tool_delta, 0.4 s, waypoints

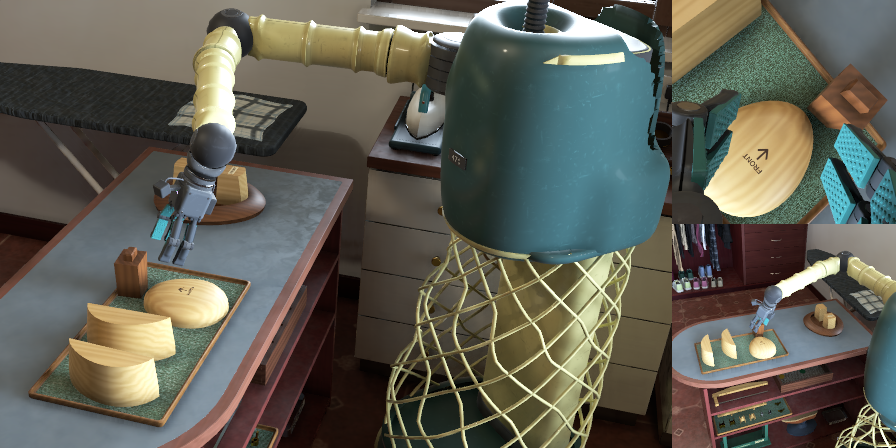R -285 965 1569, -39 91 -13, -34 -1 94, 76. Base. Camera 1917, 3 50 87, 100 -5 0

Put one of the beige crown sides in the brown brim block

R583357523480519536497 B500500500
